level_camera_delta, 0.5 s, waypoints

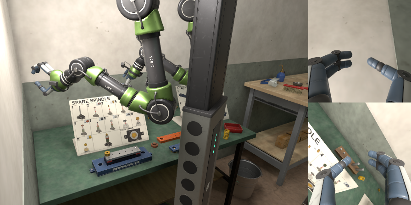R -160 364 1267, -52 62 59, 14 -62 77, 40, tips 0 -29 146, 12 28 147, -12 28 147. L -487 256 882, -97 -3 24, -4 100 0, 32, tips 0 25 129, 12 -24 131, -12 -24 131. Base. Camera 1489, 2 37 93, 100 -4 0

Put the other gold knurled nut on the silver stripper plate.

R507495488501500501501t500500500i500499500m500500500 L507497487501500501501t500500500i500500500m500500500 B500500500
